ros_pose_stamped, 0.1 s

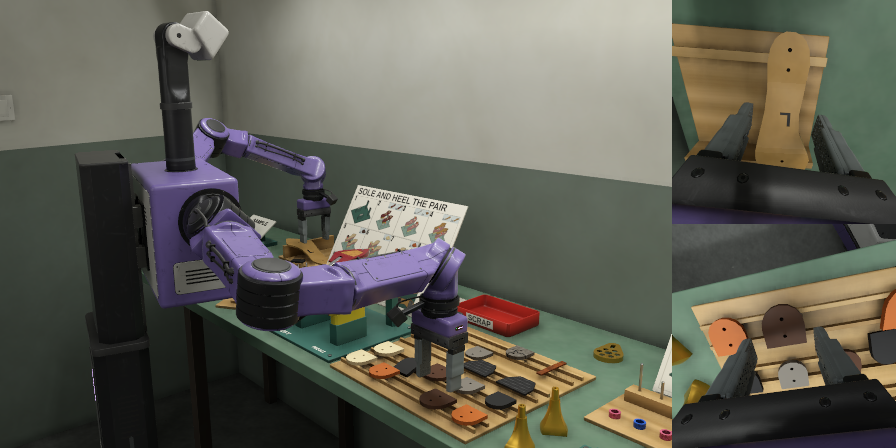R 396 -467 65, 0 0 -100, -24 97 0, 66. L 531 490 87, -1 0 -100, -99 -15 1, 68. Base. Camera -201 -1443 621, 37 90 -23, 92 -39 -3
right_pose: {position: {x: 0.3964, y: -0.4673, z: 0.0646}, orientation: {x: 0.119, y: -0.993, z: 0.000, w: 0.002}}
right_gripper: {position: 0.0656}
left_pose: {position: {x: 0.5306, y: 0.4904, z: 0.0866}, orientation: {x: 0.758, y: -0.653, z: -0.001, w: 0.004}}
left_gripper: {position: 0.0682}
base: {forward: 0.0000, left: 0.0000, turn_left: 0.000}

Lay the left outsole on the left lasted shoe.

right_pose: {position: {x: 0.3964, y: -0.4674, z: 0.0645}, orientation: {x: 0.119, y: -0.993, z: -0.001, w: 0.002}}
left_pose: {position: {x: 0.5316, y: 0.4900, z: 0.0644}, orientation: {x: 0.758, y: -0.653, z: -0.003, w: 0.000}}
